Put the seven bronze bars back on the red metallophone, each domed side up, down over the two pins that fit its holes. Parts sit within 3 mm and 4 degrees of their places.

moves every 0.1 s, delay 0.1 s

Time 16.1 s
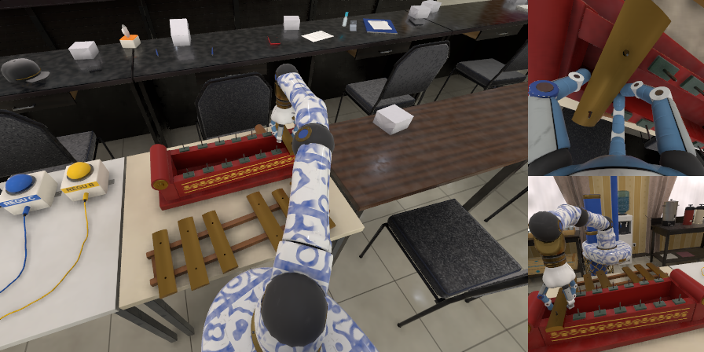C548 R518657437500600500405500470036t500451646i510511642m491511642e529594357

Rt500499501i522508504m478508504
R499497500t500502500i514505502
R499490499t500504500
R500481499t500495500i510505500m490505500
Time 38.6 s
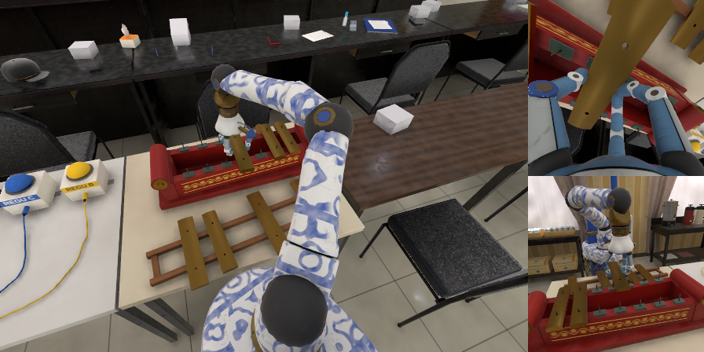C548 R475643407499600498405498468029t500450646i507506642m494506642e532576349

R523499537502501499500i491477487m508477487
R518502529
R513506520
R507508513
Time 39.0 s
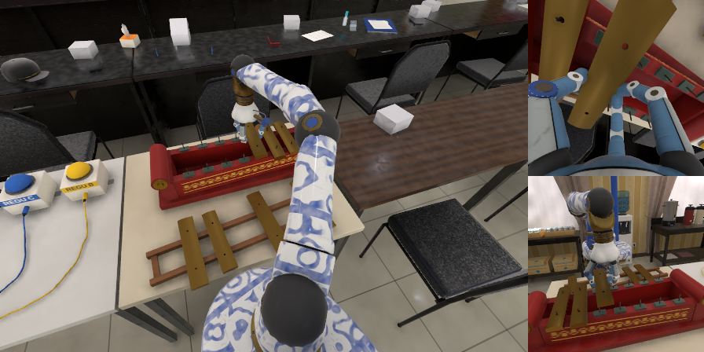C548 R486644423499600499405498469029t500449646i507506642m494506642e528583353

R503505506
hold
R499496499
hold
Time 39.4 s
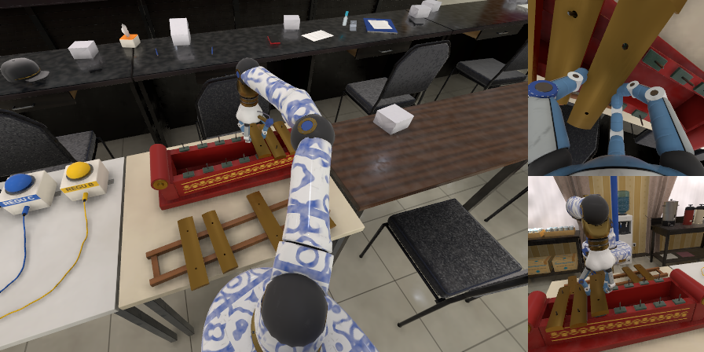C548 R488648427499600499405499469029t500449646i506506642m494506642e527586354

hold
R499496500
R499498501
R499499501
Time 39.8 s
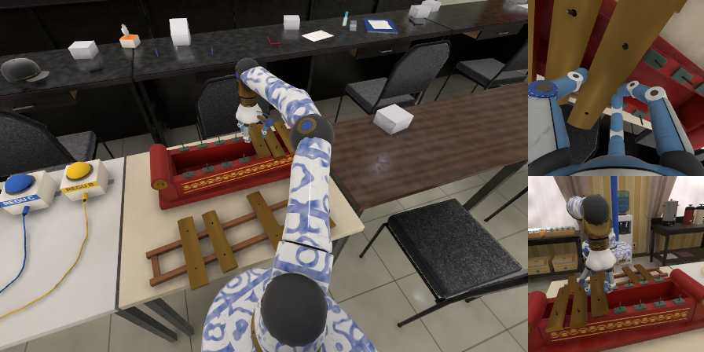C548 R488648427499600500405499469029t500449646i506506642m494506642e527586355

R500500500
R500501499
R501503499
R500505499
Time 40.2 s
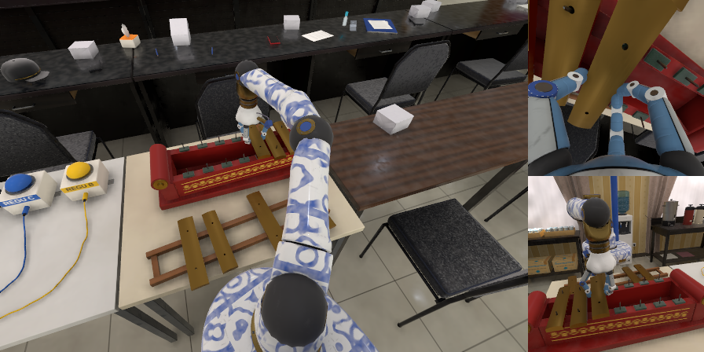C548 R487650427499600500405499469029t500449646i506505642m494505642e526587355

R500506499
R500507499501500499500
R500507499
R500505499
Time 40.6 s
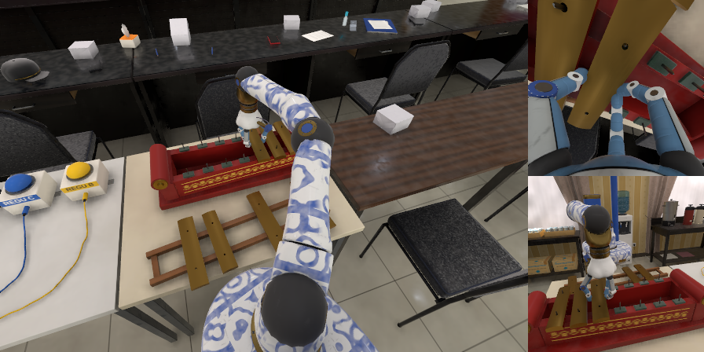C548 R487654427499600500405499469029t500449646i506505642m494505642e527589355

R500503500
hold
hold
R500501499500500500500t500531492i492484491m508484491
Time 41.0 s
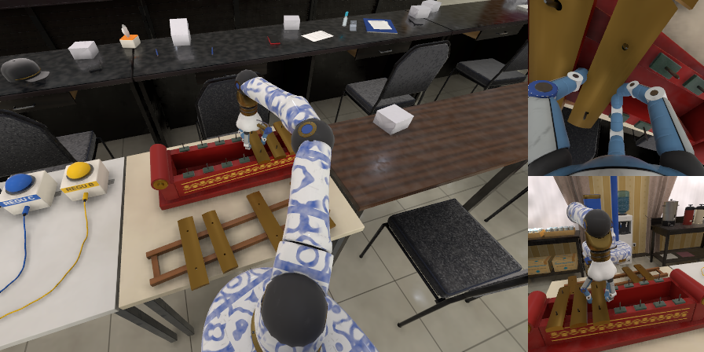C548 R487656427500600500405500469029t500449646i506505642m494506642e528590356

R500500499t500511499i497495498m503495498
Rt500499500i501500500m499500500
Rt500499500i501500500m499500500
Rt500499500i502500500m498500500
Rt500499500i503500500m498501500
Rt500496500i508503501m492503501
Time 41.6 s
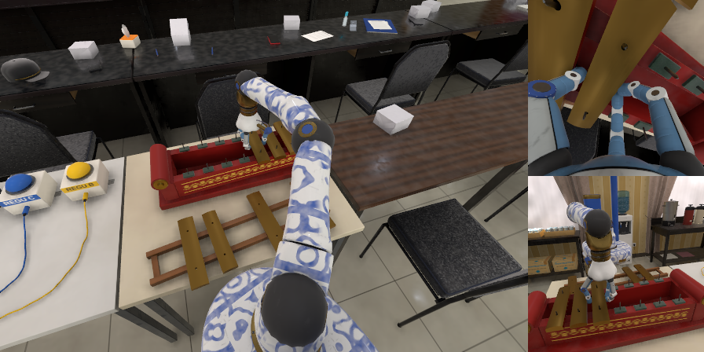C548 R487656427500600500405500468034t500446646i507507642m492507642e528590356

Ri518508503m482508503
Ri524512503m478511503
R501495500i520510503m481510503
R501487500t500496500
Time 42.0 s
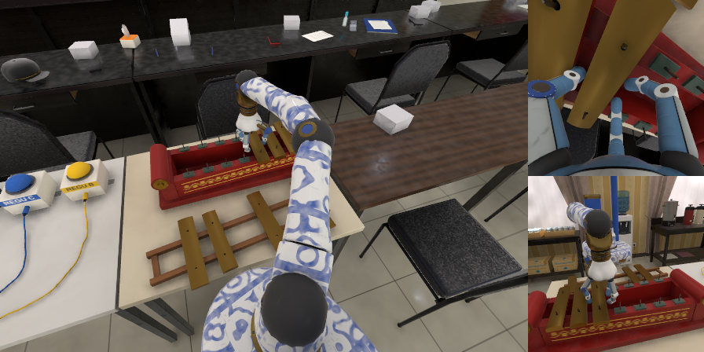C548 R487656427500600500405500469057t500445646i523514645m477514645e528590356

R500479500t500487500i512506501m487507501
R499474498t500484500i510506500m489506500
R498475493i510506500m490506500
R495479484500499500500t500493500i510506500m490505500
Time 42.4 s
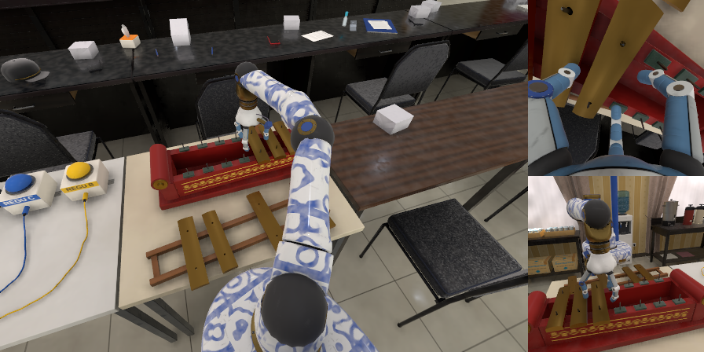C548 R487649427500600500405500469089t500433646i539522647m461523647e527587355

R492486474t500499500i507504500m493504500
R489492463499498500500t500502500
R486497455t500504500
R484499450499498500500t500504500
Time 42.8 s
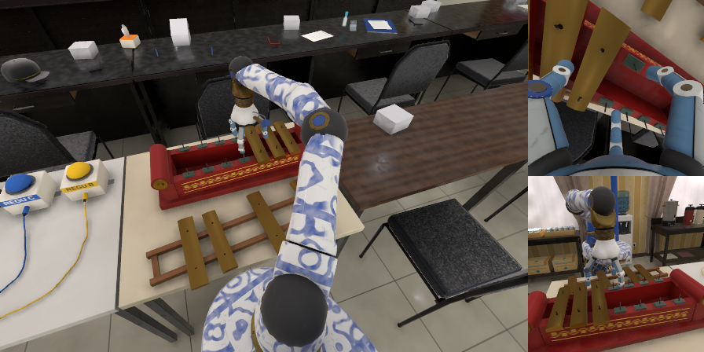C548 R484642417500600501406500467106t500429646i548528647m452528647e533579350

R484500447499498500500t500504500
R483500447t500504500
R483501447498499500500t500505500
R483501447498498500500t500505500
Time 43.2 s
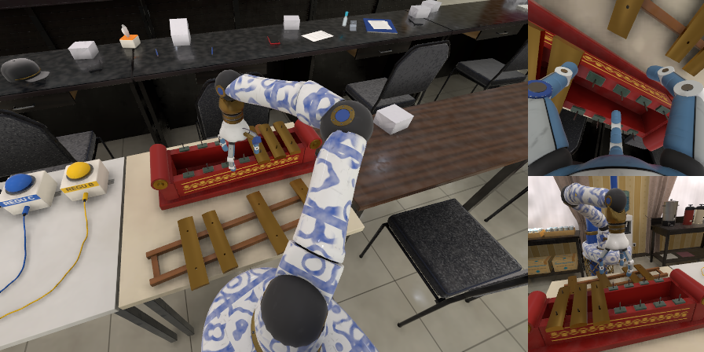C548 R477642396500600501406500465103t500434646i549528647m452528647e540570343

R483500446t500505500
R483500446499498500500t500504500
R483501447499498500500t500504500
R483502447t500504500
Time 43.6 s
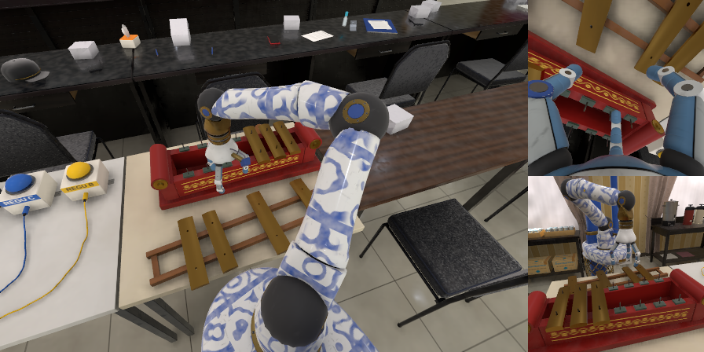C548 R470642374500600501407501463099t500440646i549528647m452528647e541562336

R483506449498498500500
R484512451498497500500
R486521457499497500500
R488530464499497501500e487503509
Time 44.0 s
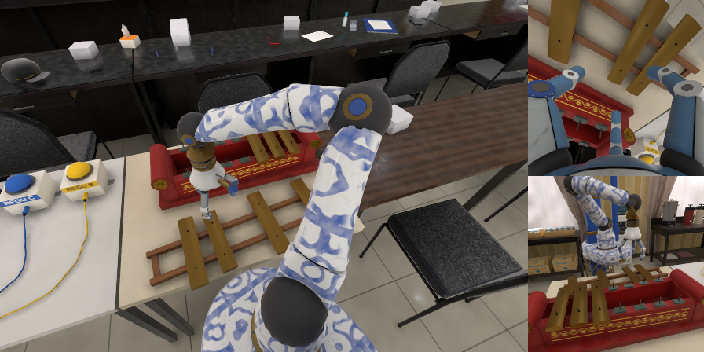C548 R463645353500600501408501460097t500444646i549528647m452528647e538556332

R491538474499498501500e486509515
R495542485
R498539492
R499530497
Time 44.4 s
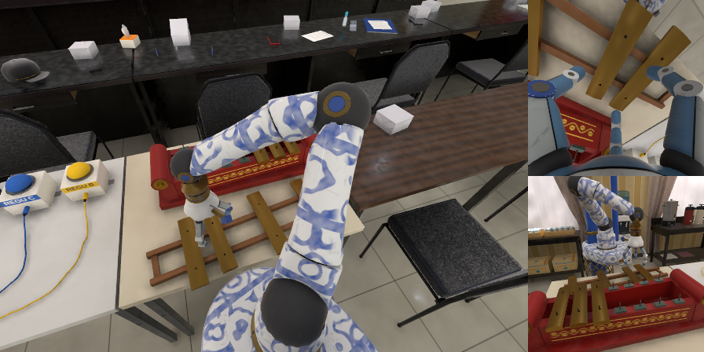C548 R459660341500600500410500457097t500444646i549528647m452528647e531559337

R500518499
hold
hold
R500500500
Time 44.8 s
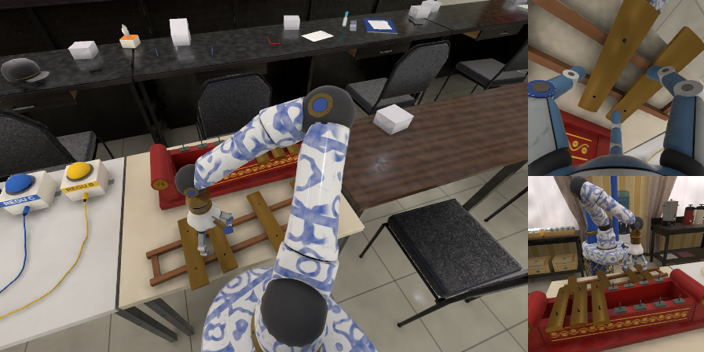C548 R459669340500600500410500457097t500444646i549528647m452528647e528562341

hold
R500505500499499501500
R501513501498499504500
R501519501498499504500
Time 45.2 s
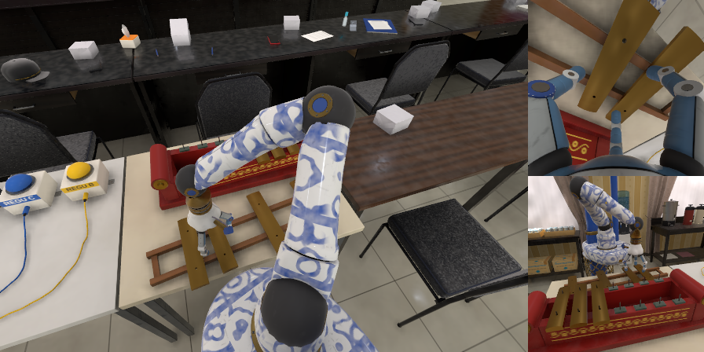C548 R459670340499600500410499457097t500444646i549528647m452528647e528563341

R500521501
R499517500500500501500t500504500i496498500m504497500
R500509501
Ri496498500m504497500
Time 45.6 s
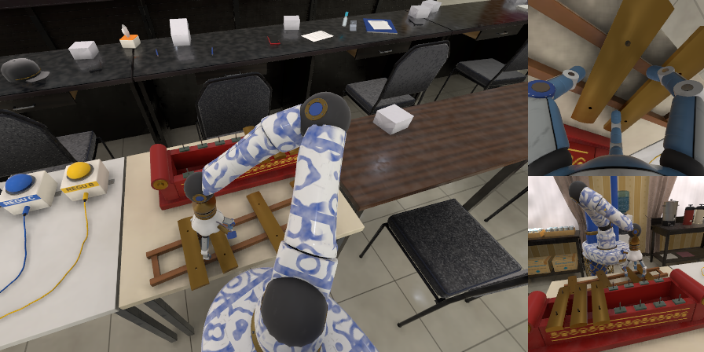C548 R459678340496600497410495456095t500445646i548528647m452528647e528568345

R500500500t500503500i496498500m504498500
Rt500503500i496498500m504498500
Rt500505500i496497500m504498500
Rt500505500i496497500m504498500
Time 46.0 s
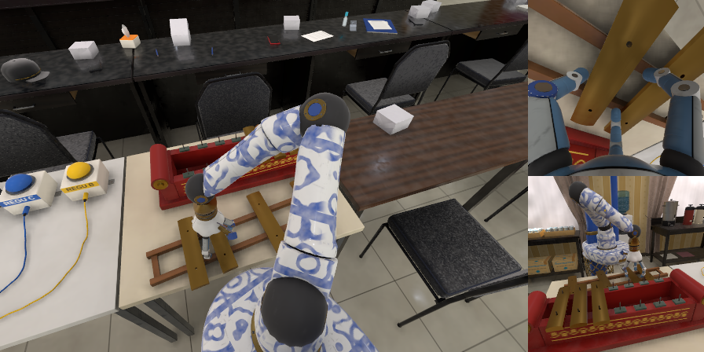C548 R459679340495600498410495456084t500449646i543525647m457525647e528568345

Rt500500501i496497500m504498500
Rt500499500i496498500m504498500
Ri495498500m504497500
Ri495498500m504497500
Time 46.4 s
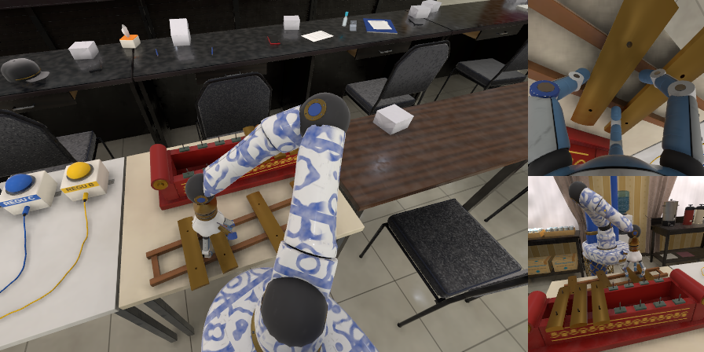C548 R459678340495600498410495456077t500450647i539522647m462522647e528568345

Ri496498500m504497500
Ri496497500m505498500
Ri496497500m505498500
R500500500i496497500m505498500
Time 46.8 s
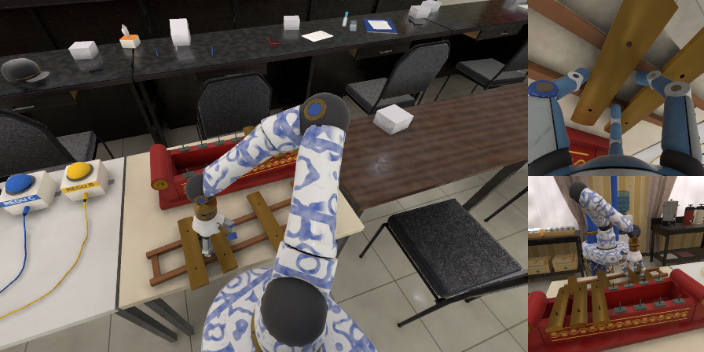C548 R459678340495600498410495456070t500450646i534520647m466519647e528568345

Ri495498500m505497500
Ri495498500m505497500
Ri495498500m505497500
R500503500501500499500i492495500m508495500
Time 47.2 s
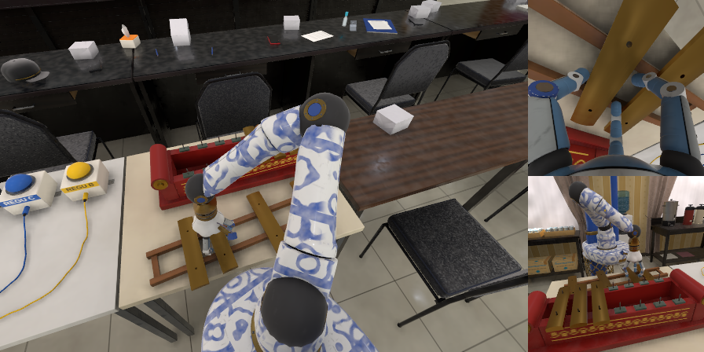C548 R459679340495600498410495456061t500450646i528517647m472516647e528568345

R500507500502500496500t500502500i498498499m502499499
R499508500502500496500t500512499i490494496m511494496
R499505500t500526495i476486486m524486486
R500502500t500537489i466480476m534480475
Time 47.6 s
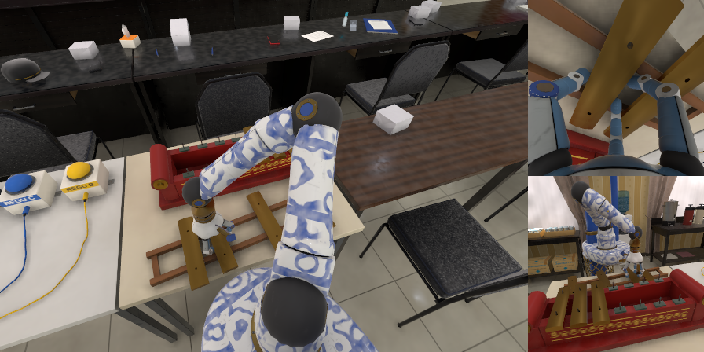C548 R459681340499600500410499456050t500451646i522513646m479513646e524568346

Rt500538488m528480478
R500501500500500500500t500541486i483480485m517479485
Rt500540486i486479487m514479487
Rt500538487m513478487
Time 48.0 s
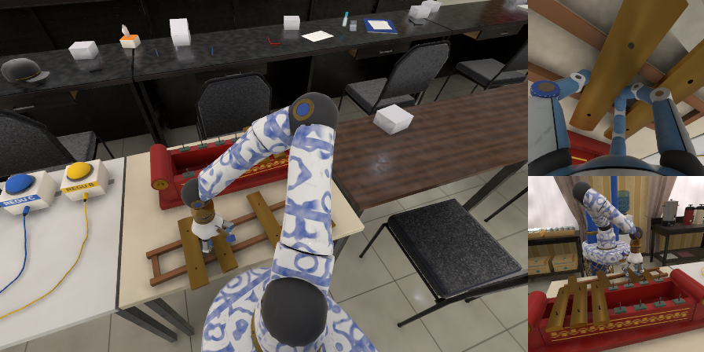C548 R459681341500600500410500456032t500454646i506511640m495511640e523568346

Ri487478486m513477486
hold
R500500499i488477486m512477486
R500498500
R500494500i489477487m511476487
R500489499
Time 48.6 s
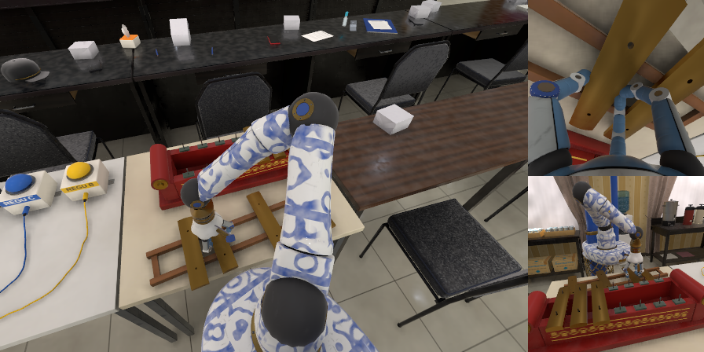C548 R459681340500600500410500456032t500453646i507511641m494511641e523568346

R500481499i490476487m509476487
R500472500
R501462500t500539486i491476487m508475487
R501449500500500499500
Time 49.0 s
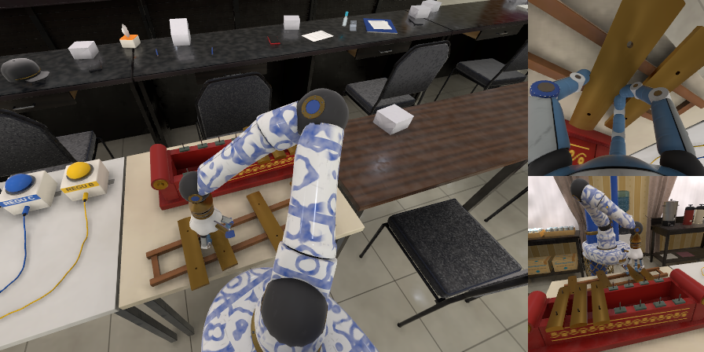C548 R459673340499600500410499456032t500453646i507510641m494510641e526565343

R500444503500502499500i492475488m506475488
R501446509500503499500
R503453520500503499500i494475488m505475488
R505461533500503499500i495475489m504475489
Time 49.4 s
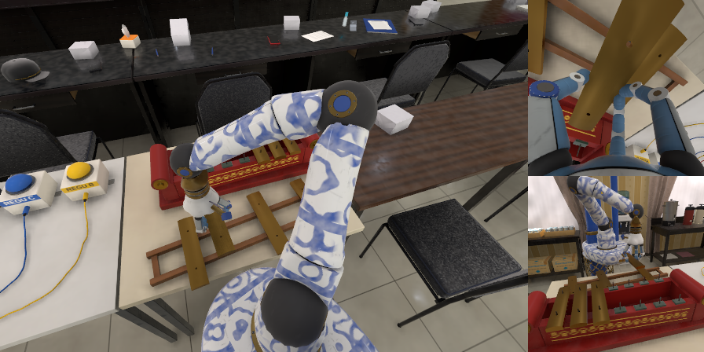C548 R459652343499600500409499459032t500452646i507509642m494509641e533556334

R507471544500503500500
R508482552500503500500e505514512
R509490555e501517516
R509495557501502499500e496517517
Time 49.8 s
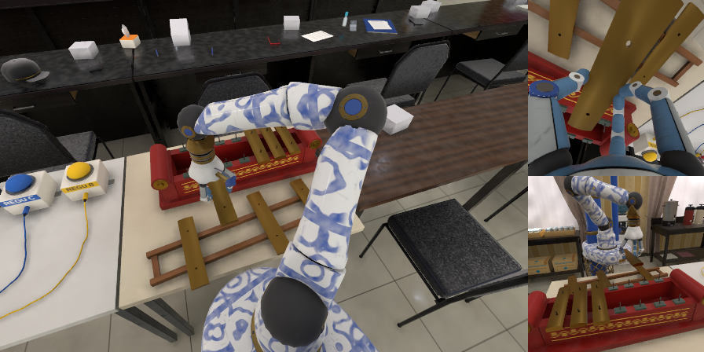C548 R463642362499600499407499463032t500451646i507509642m494509641e538558334

R509497557501502499500e493516516
R510497557501502499500e491517516
R509497557502502499500e488517516
R509496557502502500500i496475489m503475490e485518517
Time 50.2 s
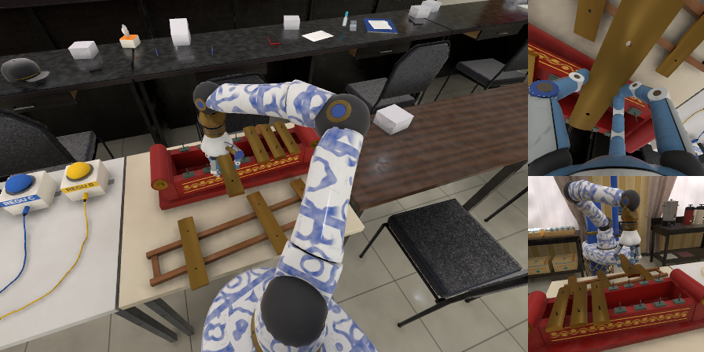C548 R467643386499600498406499465032t500451646i507509642m494509641e536567342

R509496556e482519517
R509496556502502499500e478520517
R508497551502502499500e475520516
R506499543e475519514
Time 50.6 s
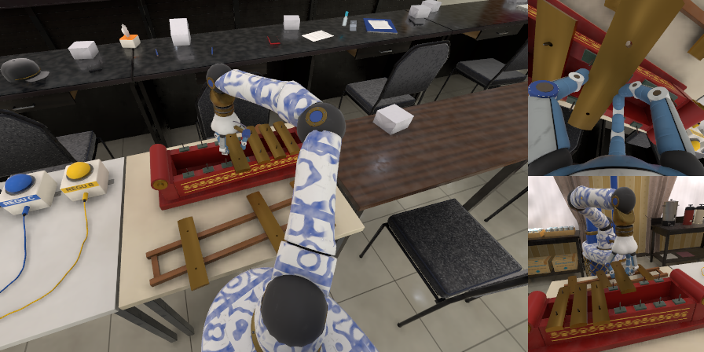C548 R471643409499600498405498468032t500451646i507509642m493509641e529576349

R505504532e480516510
R503509522e486513507
R502508512e492508504
R500502504e496502501
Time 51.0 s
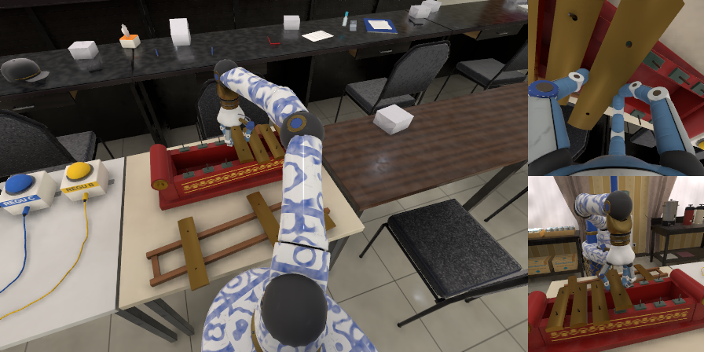C548 R473647421499600498405498468032t500451646i507508642m493508641e521584355

R500497501e499498498
Ri497476490e499497498
hold
R500496500501500499500
hold
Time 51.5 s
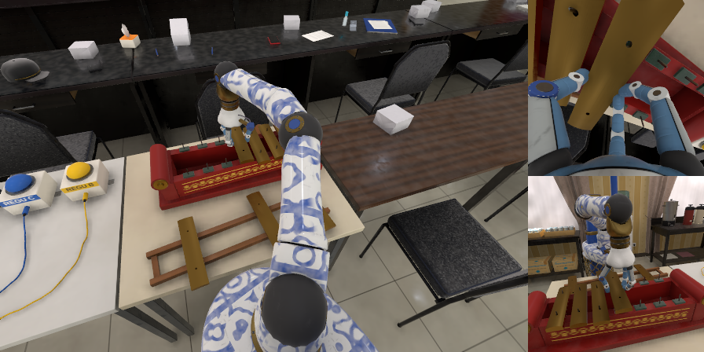C548 R473648422499600500405499468032t500451646i507509642m493508641e520585355

R500498501501501499500
R500499500
R500501500
R500502499
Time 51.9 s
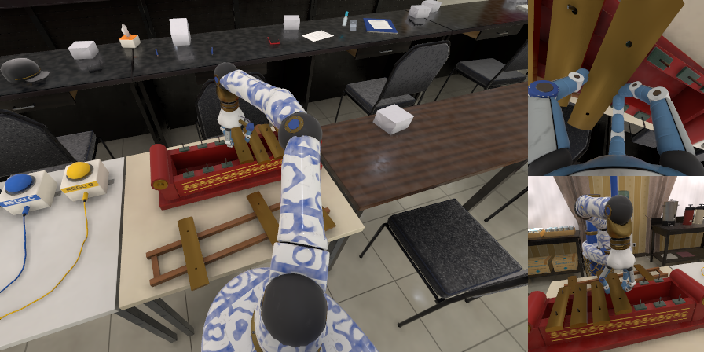C548 R473649422500600500405500469032t500451646i507509642m493509641e520585355

R500504499m503476491
R501506499
R501507499
R500507499
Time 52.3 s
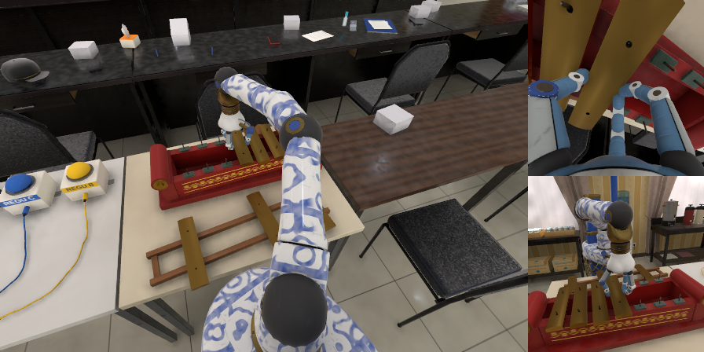C548 R473653422500600500405500469032t500451646i507509642m493509642e521587356

R500506499
R500504499
R501501500
hold
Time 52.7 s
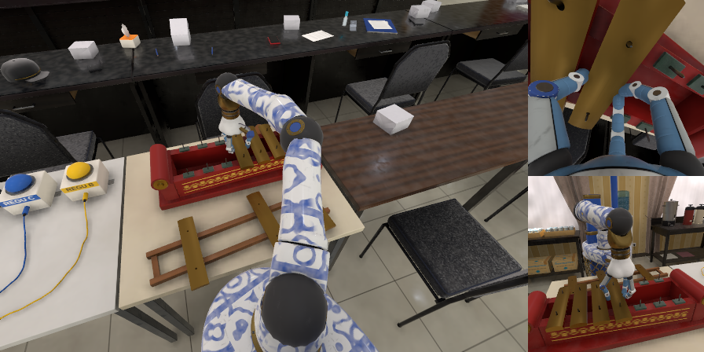C548 R473656422500600500405500469032t500451646i507509642m493509642e521588356

hold
R500500500500500500500t500522496i495491496m504490496
Rt500499500i499500500m501500500
Ri501500500m499500500
Rt500499500i502500500m498500500
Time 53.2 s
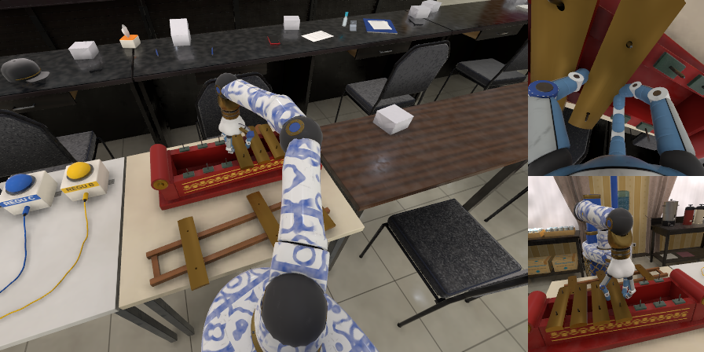C548 R473656423500600500405500469034t500449646i507510642m494510642e521589356

Rt500499500i503500500m497500500
Rt500498500i503500500m497500500
Rt500495500i514505502m486504502
Ri524509503m476509503
Rt500495500i524510503m475510503
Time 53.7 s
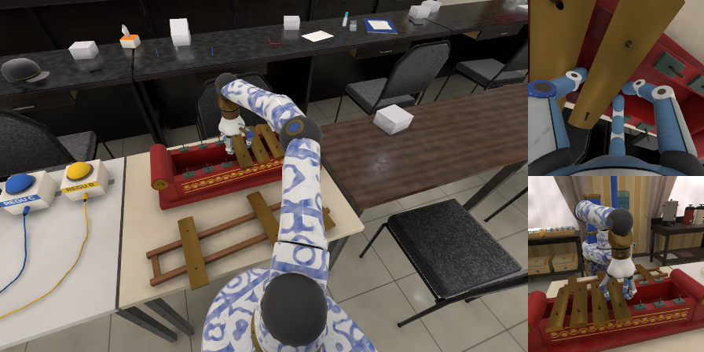C548 R473656423500600500405500469046t500447646i516513643m485512643e521588356

R501495500t500494500i515506502m484507502
R501487500
R502479499t500484500i510505501m490505501
R503474498t500479499i511506501m489506501
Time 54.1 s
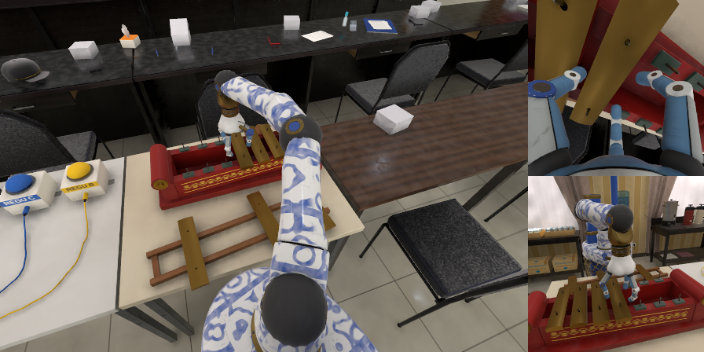C548 R473653423500600501405500469076t500444646i535520646m465521646e521588356

R507475495t500486499i510506500m490505500
R513480490500499500500t500493500i510506500m490506500
R523487483499498500500t500499501i508505500m491505500
R532492477499498500500t500501501
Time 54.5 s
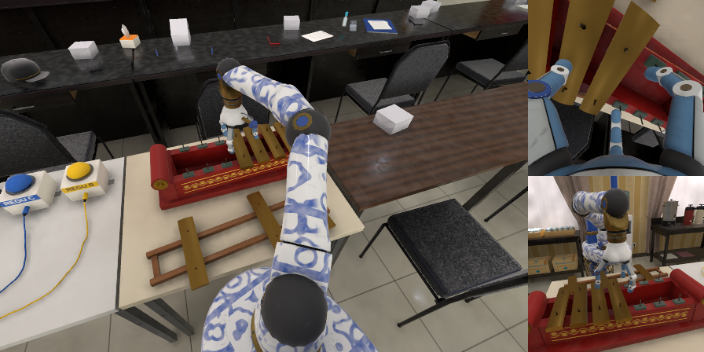C548 R477644420500600501405500468108t500426646i548528647m452528647e524582354

R538497472499498500500t500503500
R543499469499498500500t500504500
R545500468499498500500t500505500
R545500467499498500500t500505500
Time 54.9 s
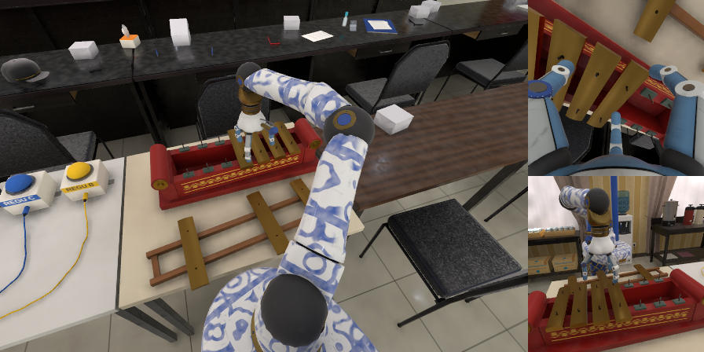C548 R493643408500600501406500466112t500429647i552530647m448530647e542575345

R545501467t500504500
R545500467499498500500t500504500
R545501467499498500500t500504500
R545502467498498499500t500505500
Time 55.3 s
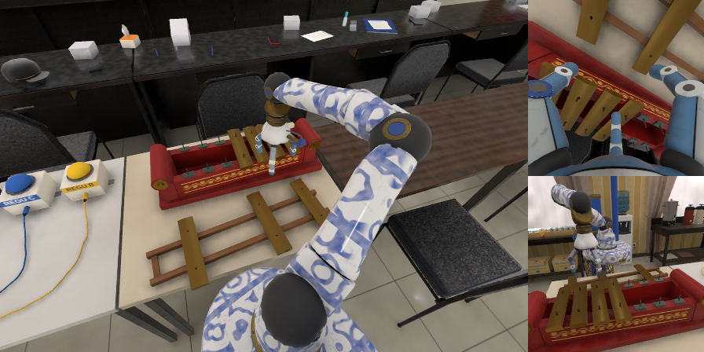C548 R512643394499600501407500463108t500435647i552530647m448530647e559569331

R544506469498498499500t500504500
R542512470499497500500
R538522473499497500500
R530531478499497500500
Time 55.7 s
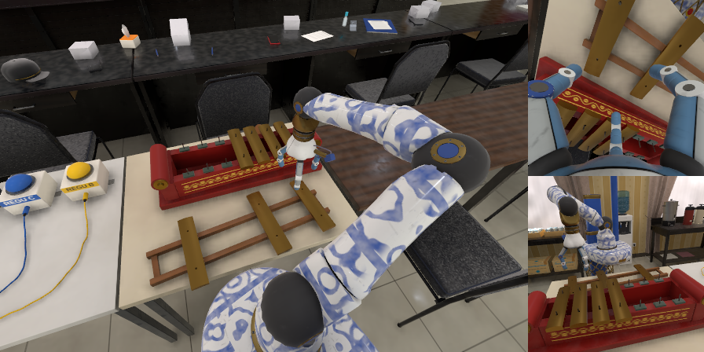C548 R530646382500600501408500460105t500439647i552530647m448530647e571567315

R521538485
R513542491
R507539496
R502530499
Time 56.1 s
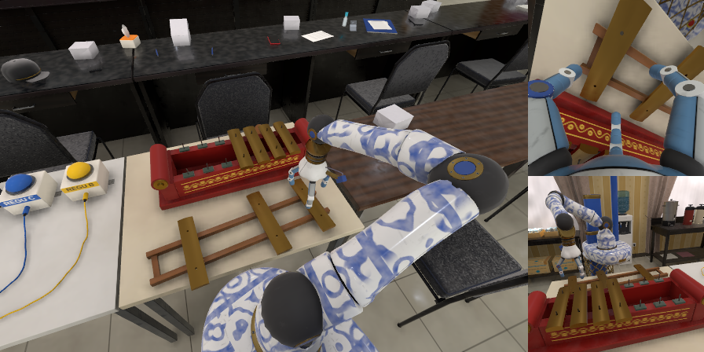C548 R538663376500600500409500458105t500439647i552530647m448530647e578572310

R500519499
hold
R500501500
hold
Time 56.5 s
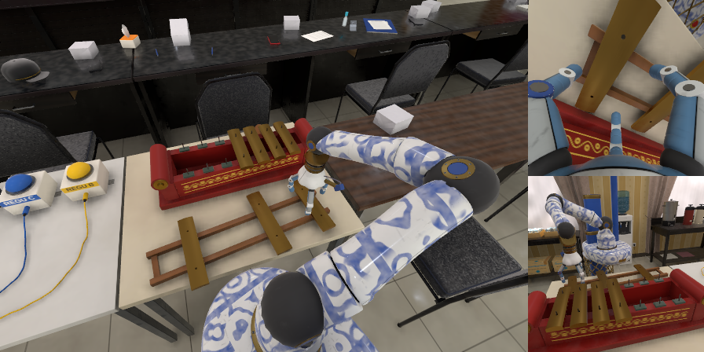C548 R538669375500600500409500458105t500439647i552530647m448530647e579576312

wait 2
R501509500499499502500
R501518501498499505500
R501522501
R500520500t500502500i498499500m502499500
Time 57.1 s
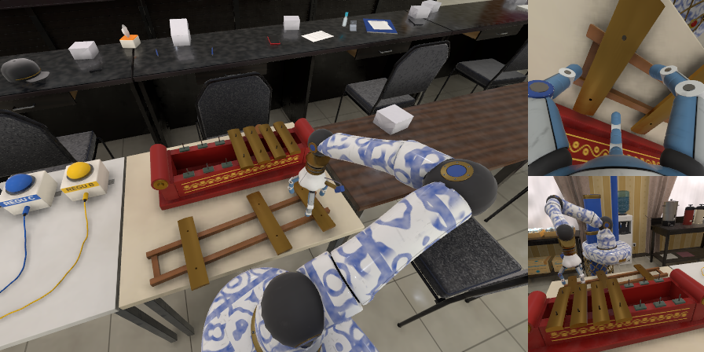C548 R538673376497600498410496457105t500439647i552530647m448530647e581579312

R500512500t500504500i496498500m504498500
R500505500t500504500
Rt500503500i496497500m504498500
Rt500502500i496497500m504498500
